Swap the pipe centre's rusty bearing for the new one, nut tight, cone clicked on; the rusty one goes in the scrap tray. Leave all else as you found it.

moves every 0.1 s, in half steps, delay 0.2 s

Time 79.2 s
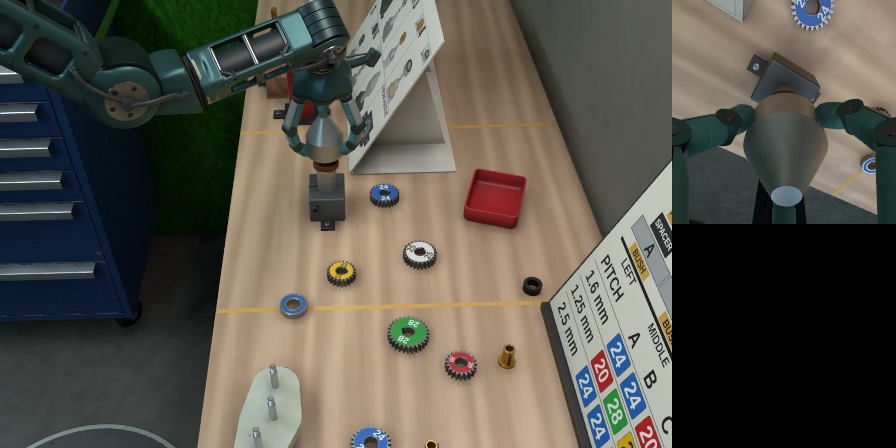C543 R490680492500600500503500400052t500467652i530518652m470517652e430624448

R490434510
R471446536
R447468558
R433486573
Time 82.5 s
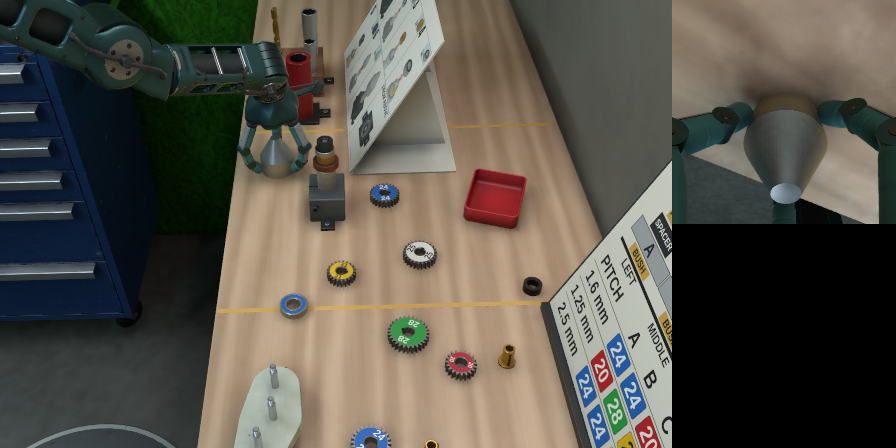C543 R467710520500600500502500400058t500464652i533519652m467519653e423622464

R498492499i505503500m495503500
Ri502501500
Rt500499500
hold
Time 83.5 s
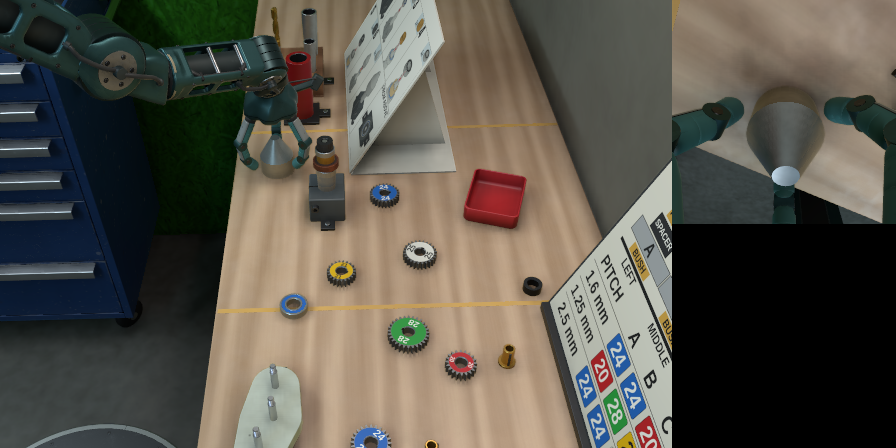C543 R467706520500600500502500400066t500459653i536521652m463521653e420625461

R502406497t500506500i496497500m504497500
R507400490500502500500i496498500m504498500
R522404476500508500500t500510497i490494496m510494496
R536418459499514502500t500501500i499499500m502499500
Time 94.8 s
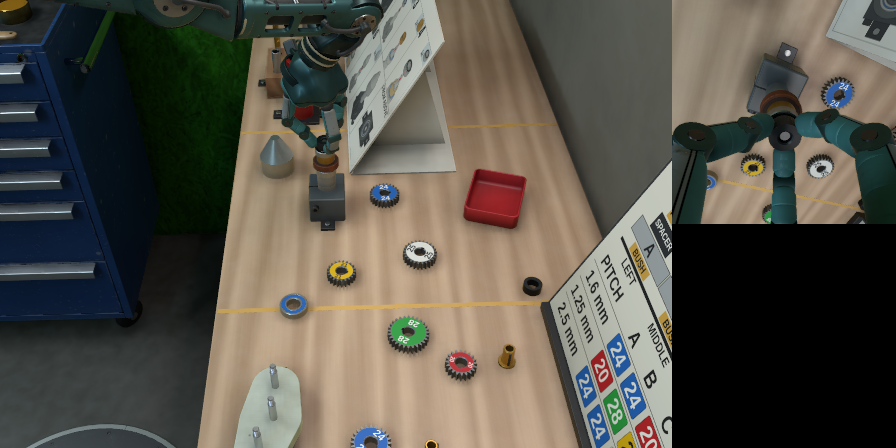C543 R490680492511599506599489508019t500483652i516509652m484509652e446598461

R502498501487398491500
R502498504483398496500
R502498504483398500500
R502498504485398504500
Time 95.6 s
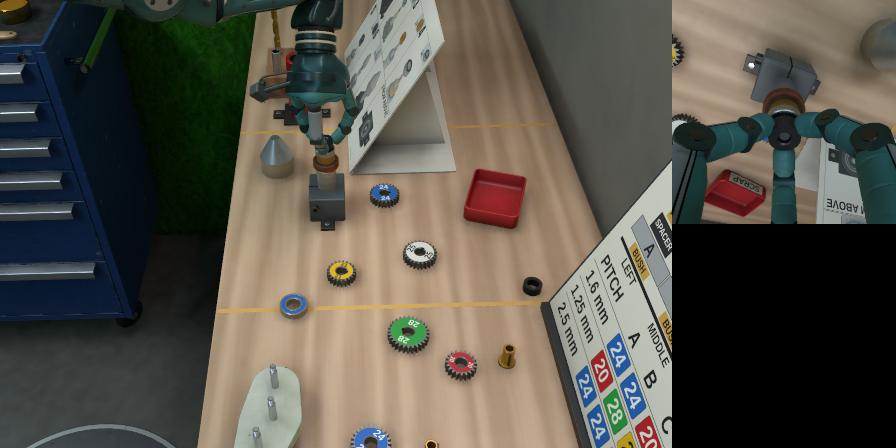C543 R490679492503600503496498600019t500482652i516509652m484509652e435606469

R501498503498398503500
R499498502500398500500
R499498502501398498500
R499498502501396498500
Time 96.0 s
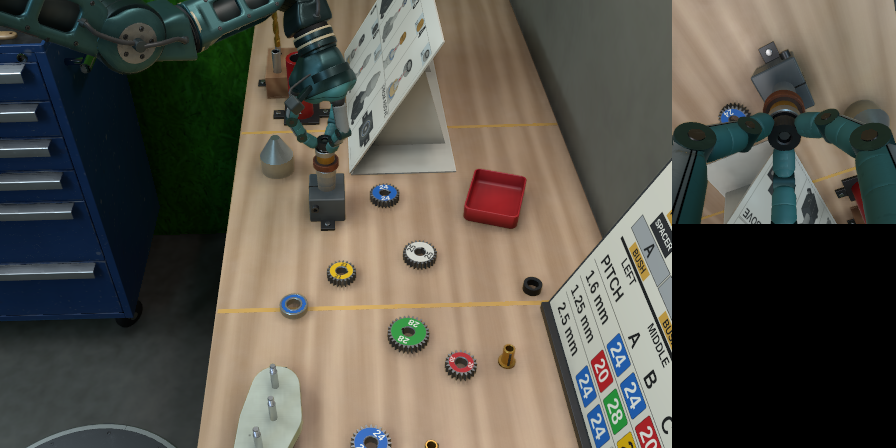C543 R490679492499600500428499570019t500482652i516509652m485509652e425621462

R500498500500396500500
R500498500500398500500
R500498500501406498500
R500498500501440498500
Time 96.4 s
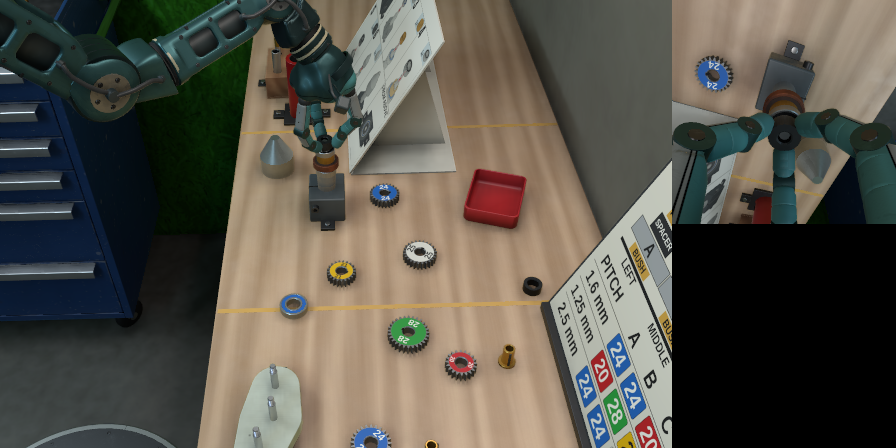C543 R490679492499600500400499500019t500482652i516509652m485509652e419629454

hold
R500498500500496500500t500512494i486491492m515491492
Rt500510495i488492494m512493494
Ri488492494
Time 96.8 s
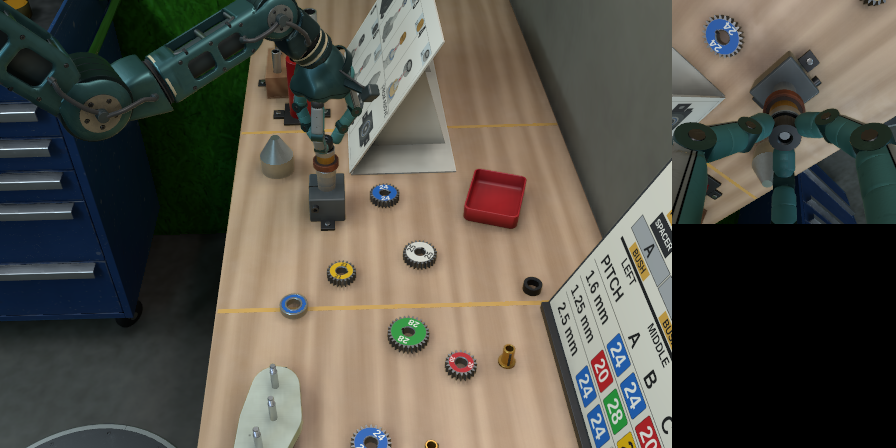C543 R490679492500600500406500465019t500482652i516509652m485509652e418631451

Rt500507497i491494496m509494496
R500498500500504500500t500503499i497498499m503498499
R500498500500514500500t500499500i500500499m500500499
R500500500500550500500t500499500i501501500m499500500
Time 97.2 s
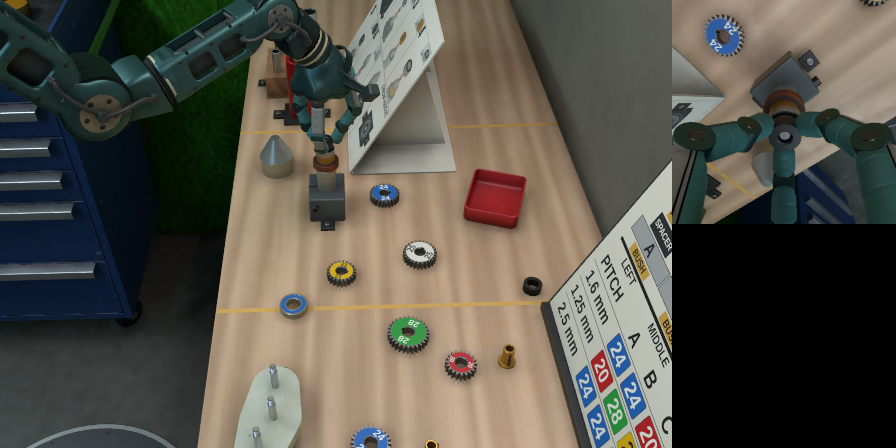C543 R490679492500600500406500466021t500482652i517510652m484509653e418631451

R500500500500588500500t500498499i501501499m499501499
R499500502500606500500t500498500i502501500m499501500
R499500502500610500500t500497500i503502500m497502500
R500500500500610500500i502501500
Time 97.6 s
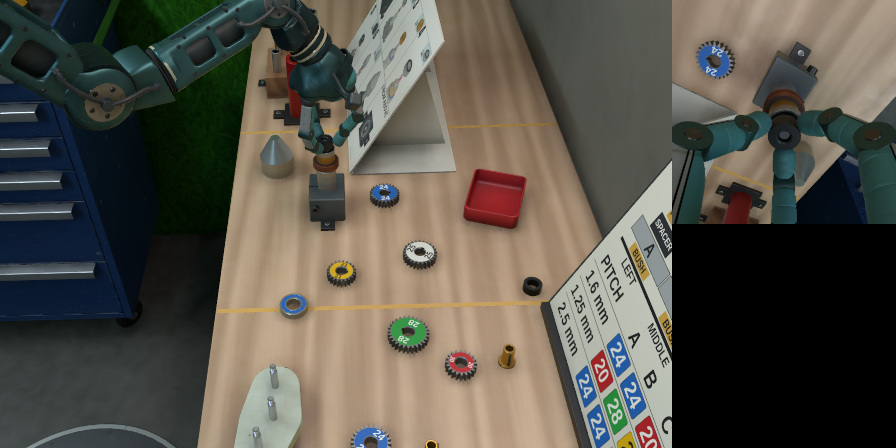C543 R490679492500600500402500520025t500479652i518511652m482510652e420628456

R502500501500608500500t500498500m498501500
R502500501501610498500m499501500
R500500500502610497500t500499500
R498500499506610495500t500499500i501500500
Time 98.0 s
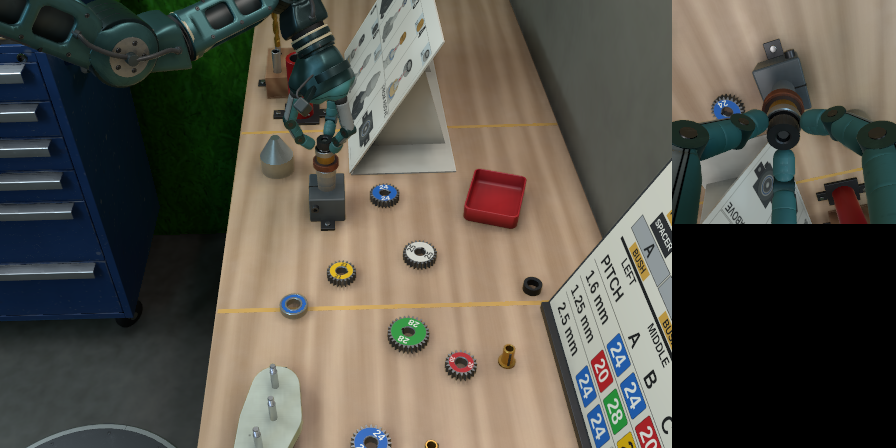C543 R490679492501600501447499585030t500477652i520512652m480512652e429616466

R499498497510608492500
R498500496515608493500
R498500496516610494500
R499500497516610499500
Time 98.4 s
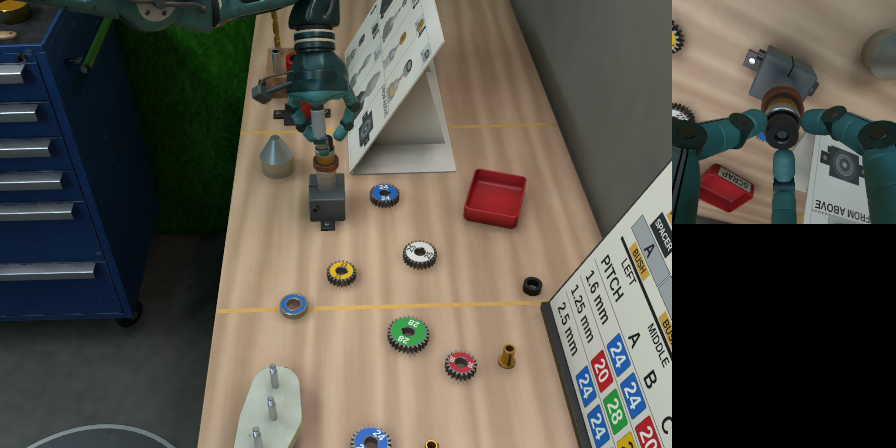C543 R490679492508600505525493597031t500476652i521512652m479512653e438602469

R501498498516608501500
R501498498514606505500
R499502497513606509500
R502500501511608512500
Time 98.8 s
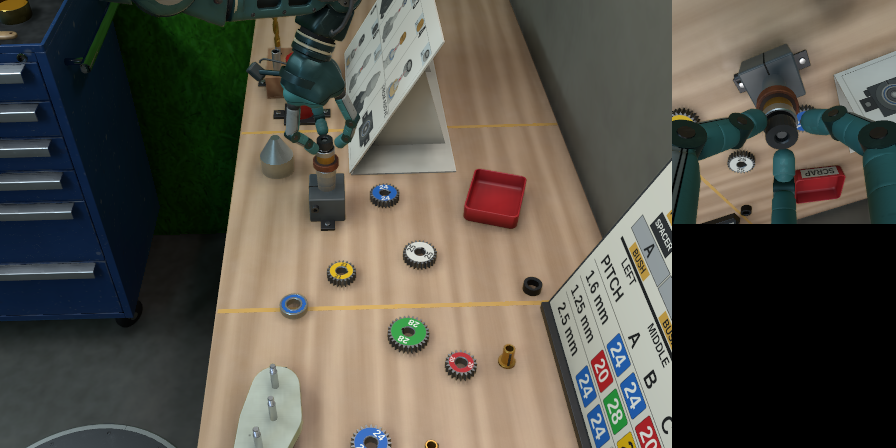C543 R490679492513599507587485548031t500476652i521512652m479512653e444598464

R500500500507608517500
R502498501503610517500
R503500499501610516500
R500502500500608514500
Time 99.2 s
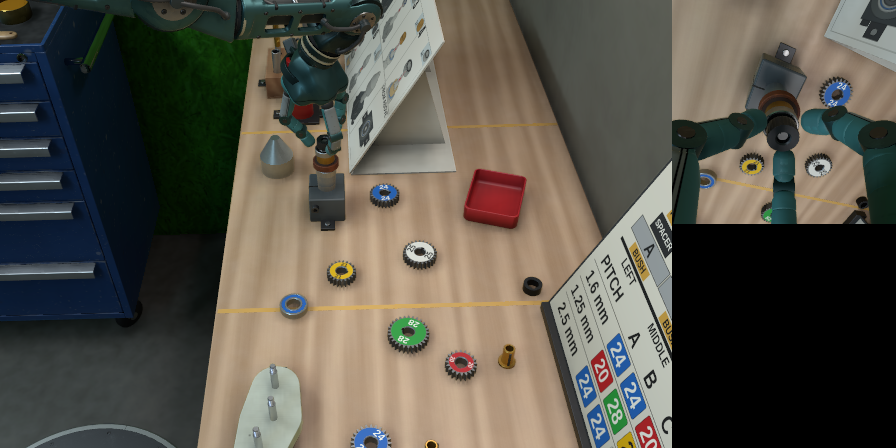C543 R490679492508600503595494469031t500476652i521512652m479512653e446601458

R500500500499608512500
R500500500498610506500
R498500499499610502500
R497500501500608500500
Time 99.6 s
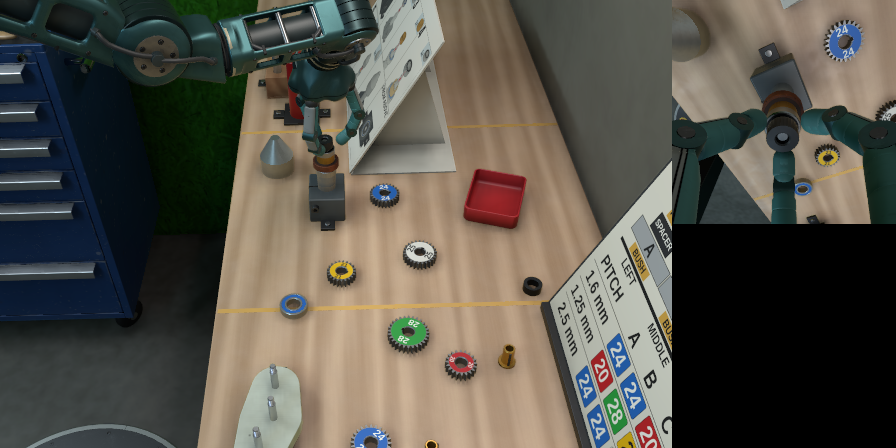C543 R491679492500600499543499410032t500476652i521512652m479512653e437616451

R497500501502600501500
R499500502503564499500
R500500500501524498500
hold
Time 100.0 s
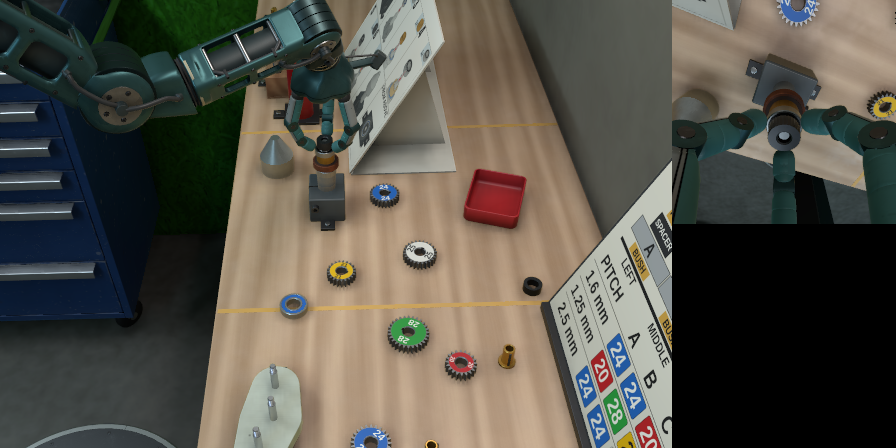C543 R490679492500600500477500403032t500476652i521512652m479512653e426627447

hold
hold
hold
Rt500505500i497498500m504497500
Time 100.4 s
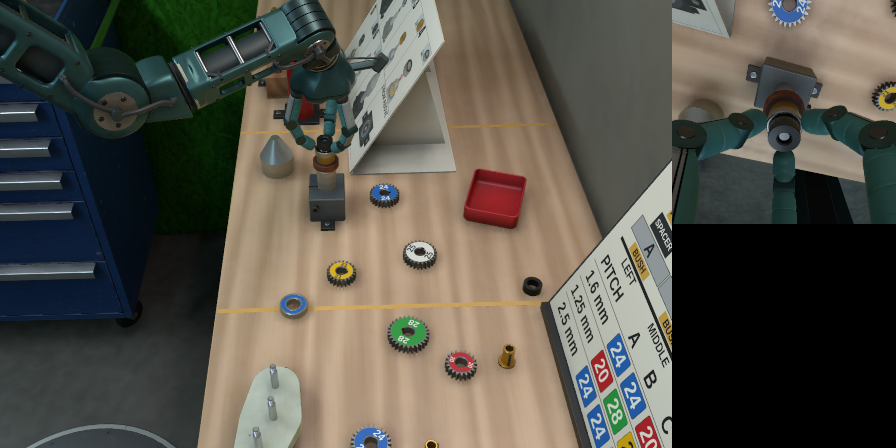C543 R490679492500600500476500403032t500476652i521512652m479512653e426627447

hold
Rt500505500
R500500500499498502500t500505500i497498501m505497500
R500500500499496502500t500501500i497498501m501500500
R500500500500486500500i496498501
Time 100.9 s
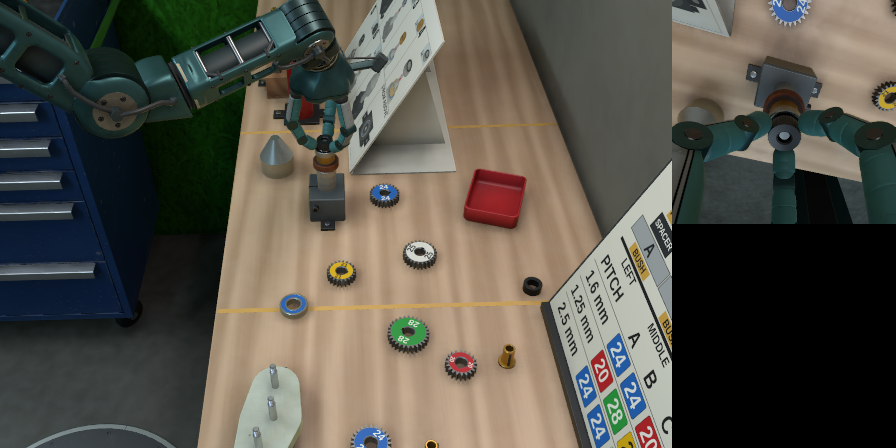C543 R490679492500600500476500403024t500480653i518511652m483510653e426627447

R500500500500450500500t500504498i496497497m506497497
R500500500500414500500t500510496i489494494m513493494
R502500501500394500500t500513494i487492492m515491492
R502498501501390498500t500514494i485491492m516491492
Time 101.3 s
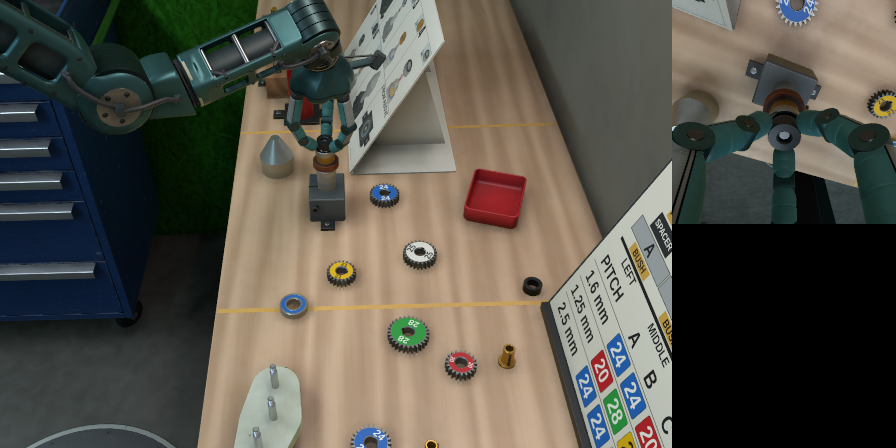C543 R490679492500600499502499400022t500481653i517510653m484509653e431622449

R502498501502392494500t500515493i484490490m517490490
R500498500503392492500t500516492i482489489m519489489
R500498500501390488500
R500498500501390484500
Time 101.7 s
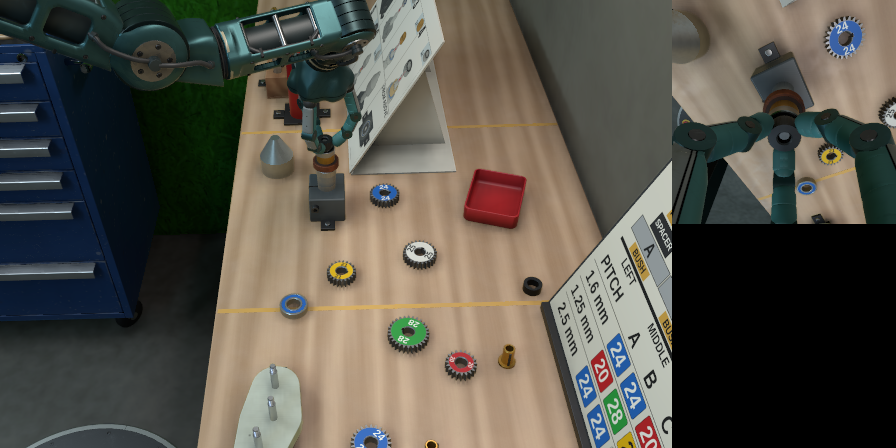C543 R490679492503600501573499432019t500482652i516509652m485509652e443607454

R500498500500390483500t500514494i484490491m517490491
R500498500494392484500t500515493i482489489m519489489
R501498503491392484500
R501498503489390488500
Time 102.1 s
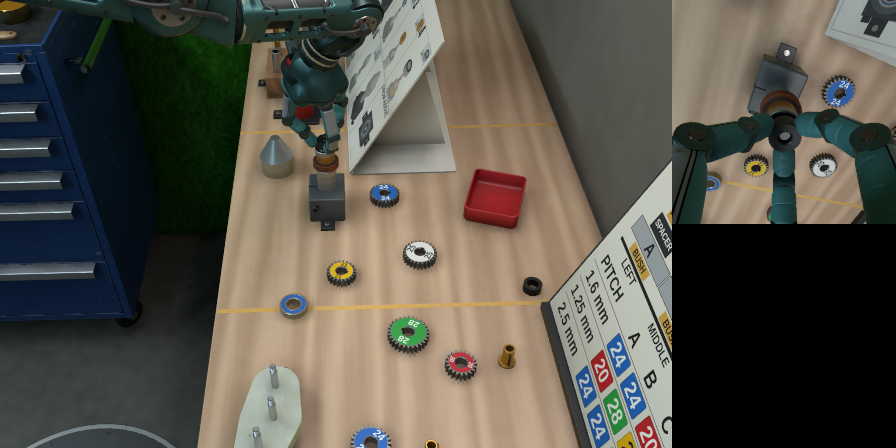C543 R490679492510599507599489506019t500483652i516509652m485509652e446597461

R502498504486390493500
R502498504483390496500e482496534
R502498504483390500500
R502498504483392503500
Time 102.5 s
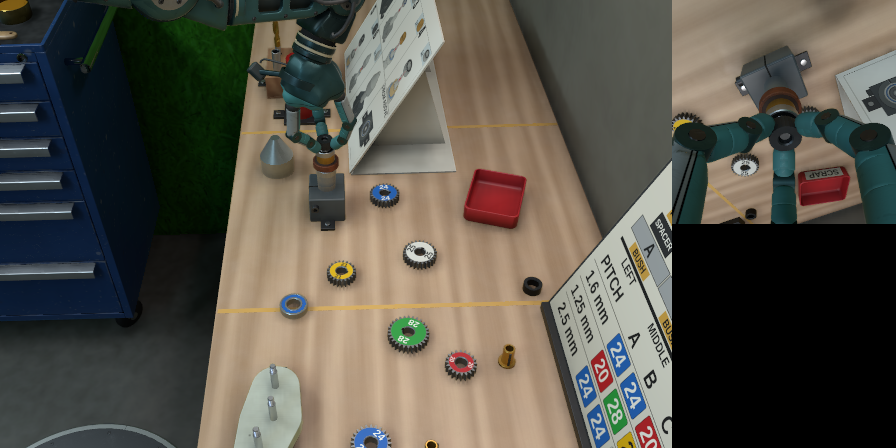C543 R490679492510599507563488576019t500483652i516509652m484509653e442596468

R502498504487390505500
R502498504489390505500
R501498503493390503500
R501498503496390502500
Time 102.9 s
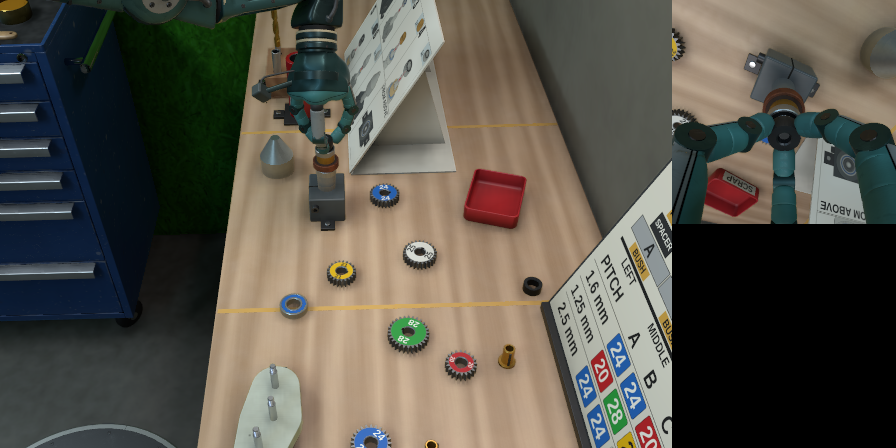C543 R490679492502600502489498599019t500482652i516509652m484509653e434607469

R501498503498388499500
R499498502501388498500
R499498502502390497500
R500498500502390497500
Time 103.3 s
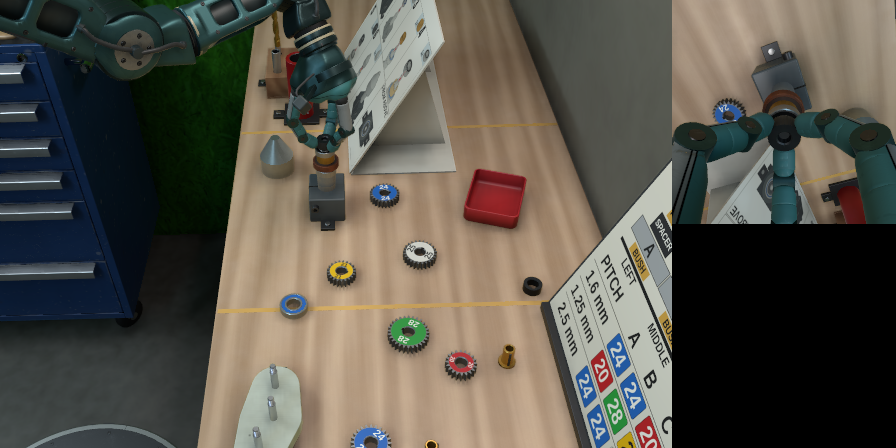C543 R490679492498600499420499560019t500482652i516509652m485509652e424623461

R500498500501390498500
R500498500501396498500m518488489
R500498500504434498500m518488489
R500498500504476498500i483489489m518488489
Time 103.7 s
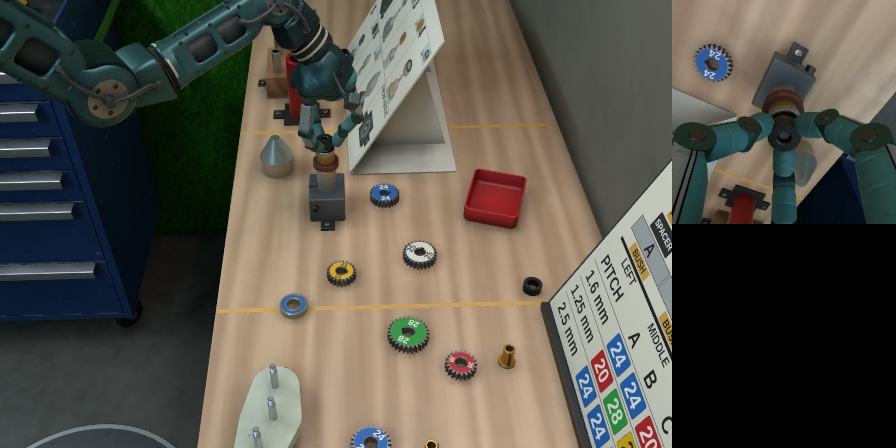C543 R490679492499600498401499484019t500482652i516509652m485509652e419630452

Rt500513494i485491492m515490492
Rt500511495i488492493m512491493
Rt500508496i491494495m509493495
R500498500500504500500t500503499i497498499m503498499
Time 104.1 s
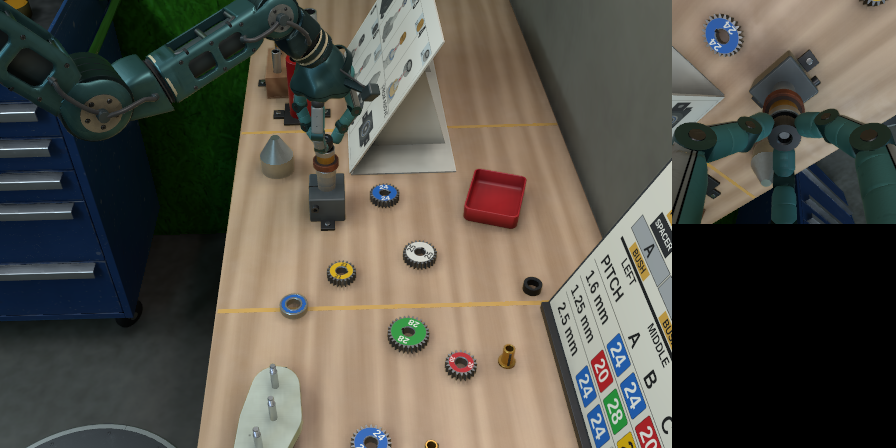C543 R490679492500600500406500465019t500482652i516509652m485509652e418631451

R500498500500514500500t500499500i500500499m499500500
R500498500500550500500t500499500i501500500
R500500500500588500500t500498500i501501500m499501500
R499500502498604499500t500498499i502501500m499501499
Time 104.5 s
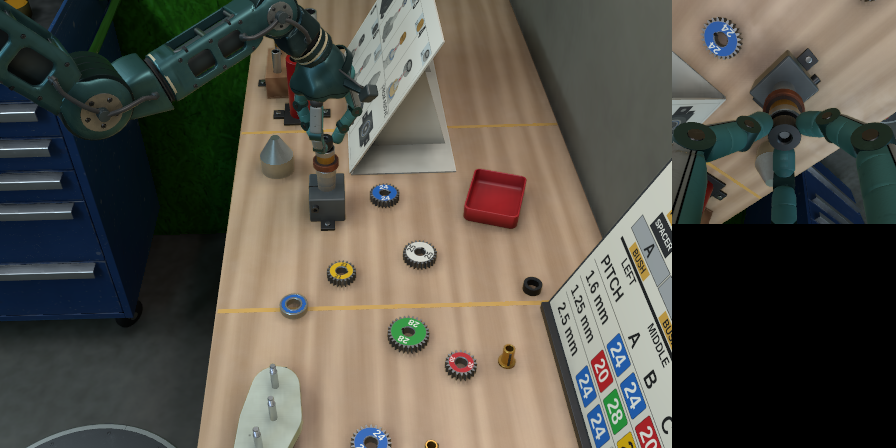C543 R490679492499600500402499481023t500480653i517510652m483510653e419630452

R501500503498608499500t500496499i504502500m496502499
R502500501500608500500
R502500501500608500500i502501500m497502500
R502498501501608498500
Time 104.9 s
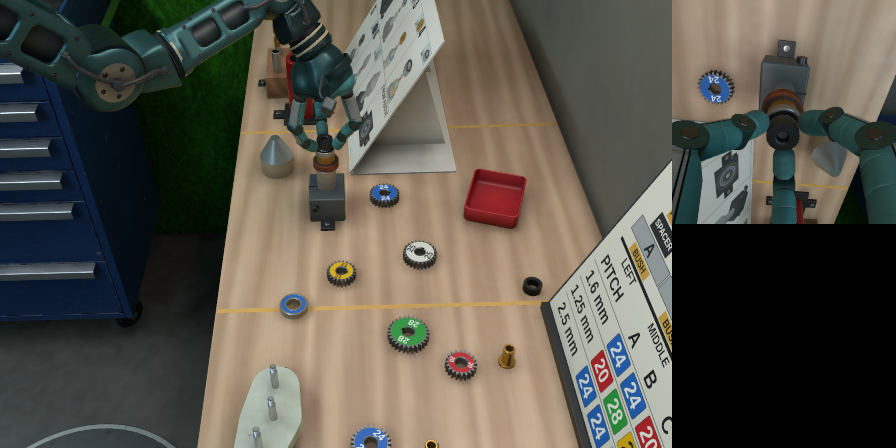C543 R490679492499600500417499556030t500476652i520512652m480511652e424623461

R500498500503608495500
R498500499506608495500
R499500497509608494500
R499498497512608494500
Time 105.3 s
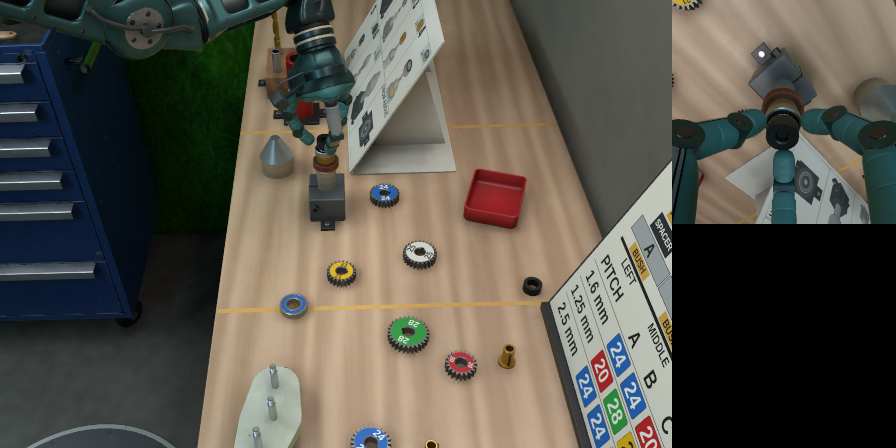C543 R490679492503600502483498599032t500475652i521512652m479512652e434608469

R499500497515608493500
R499500497515608496500
R498500496514608500500
R499498497514608505500
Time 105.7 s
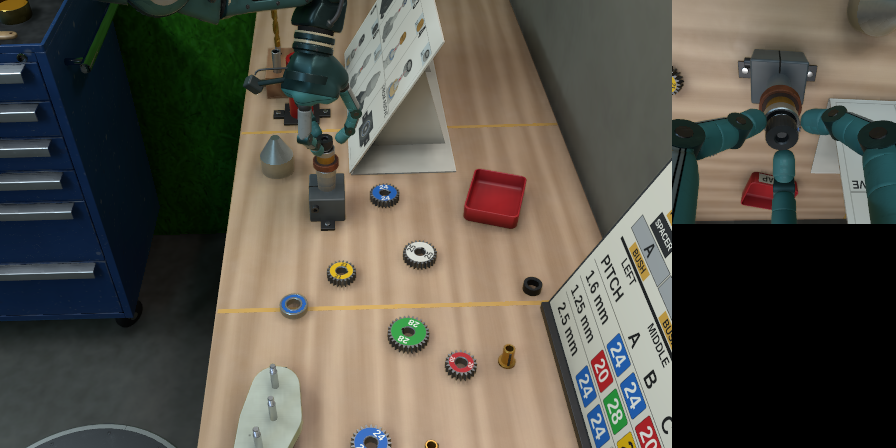C543 R490679492512599507559488580032t500475652i521512652m479512652e442597468

R500500500513606509500
R502500501511606512500
R503500499507608515500e509518465
R503500499504608515500
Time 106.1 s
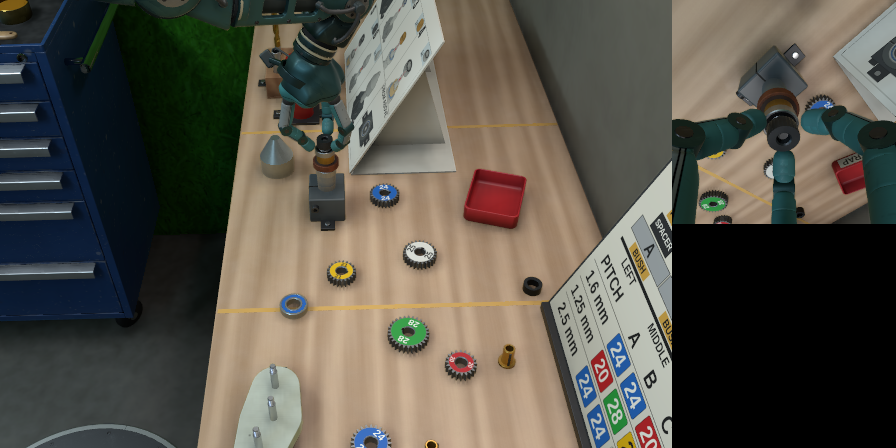C543 R490679492511599506598488512032t500475652i521512652m479512652e447596462

R500500500501608516500
R500500500500608514500
R500500500499608512500
R500502500500608507500
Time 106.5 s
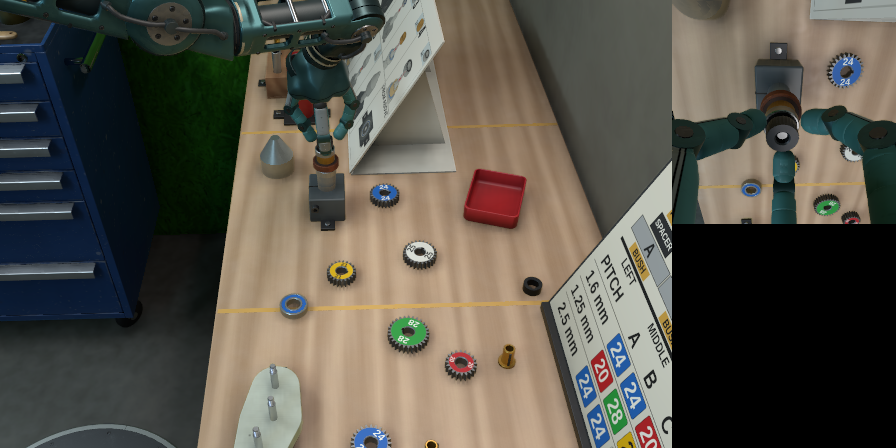C543 R490679492503600501577498437032t500475652i521512652m479512652e443607454

R498502499501608503500
R497500501500608500500
R497498501500600500500
R499498502500562500500
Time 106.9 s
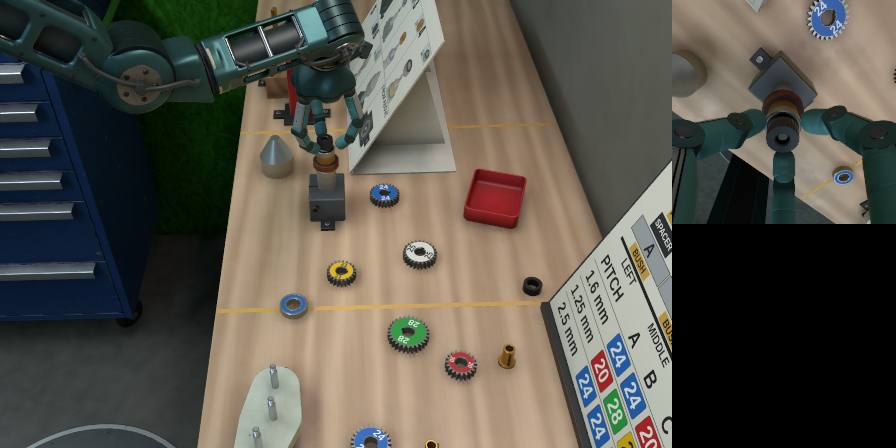C543 R490679492500600500508500400032t500475652i521512652m479512652e431623448

R499500502500522500500
hold
hold
R501500498t500502500i498499500m502499500
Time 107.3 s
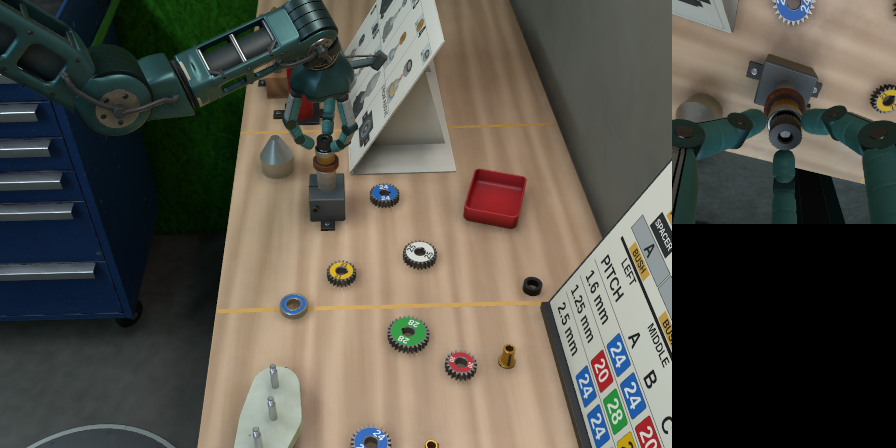C543 R490679492499600500480500402032t500475652i521512652m479512652e427627448

Rt500504500i496498500m504498500
hold
Rt500504500i496498500m504498500
R500500500500496500500t500504500i496498500m504498500
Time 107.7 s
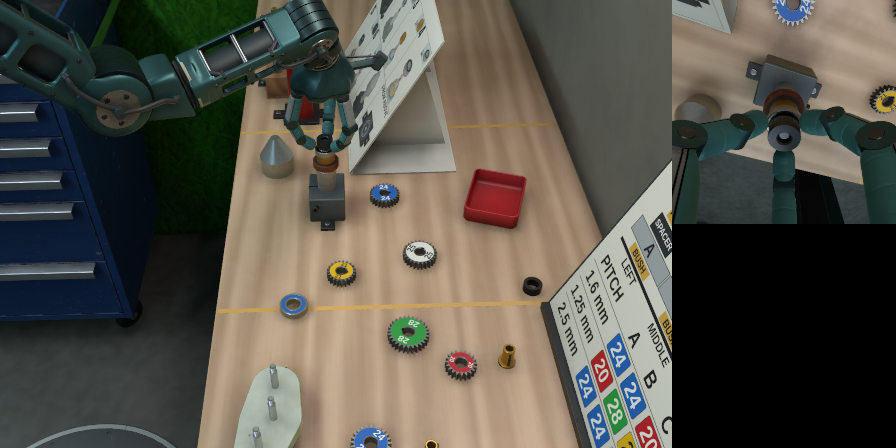C543 R490679492500600500480500402026t500479652i518511652m482511652e427627448

R500500500500486500500t500504500i501500500m504498500
R500500500500450500500t500501500i497498499m503498499
R500500500498414499500t500506497i489494495m510494495
R503500499501396498500t500511494i483490491m515491491
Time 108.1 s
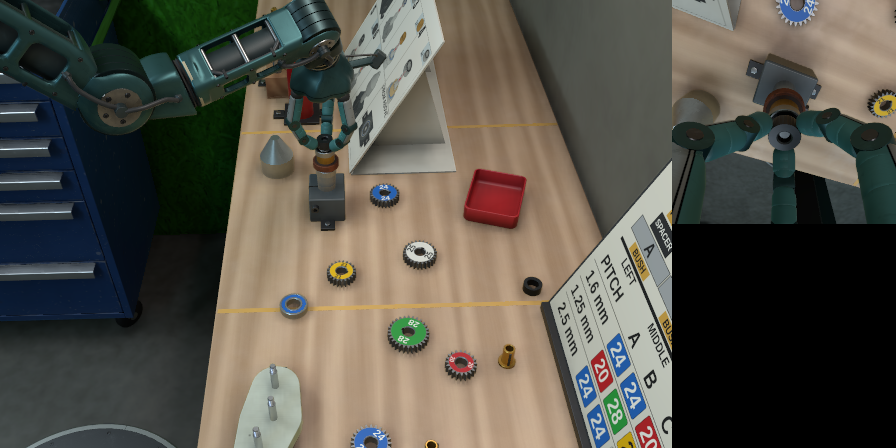C543 R490679492500600500497500400023t500481653i518510653m483510653e429625448

R503500499501392498500t500514493i480489489m518490489
R502498501501390496500
R500498500501392491500i482490490
R500498500502392487500
